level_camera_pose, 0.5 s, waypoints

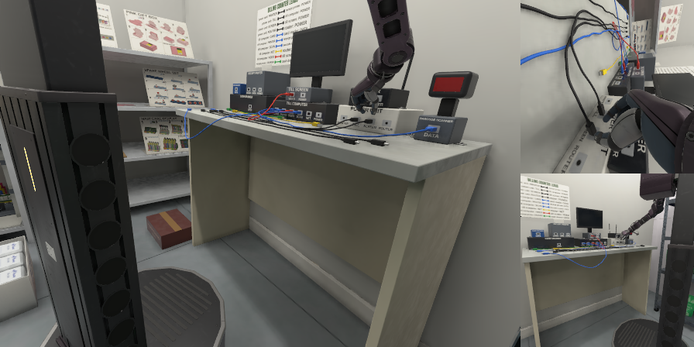R 316 24 718, 52 77 38, -59 0 81, 10, tips 13 23 104, 13 55 105, 5 36 62, -8 34 55, -18 33 50. Base. Camera 939, 2 31 95, 100 -6 0
R579506429552577538441500581010t500500500i500500500m500500500r500500500l500500500 B500500500

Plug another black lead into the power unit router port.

R572505412564576504493500600010i500499500
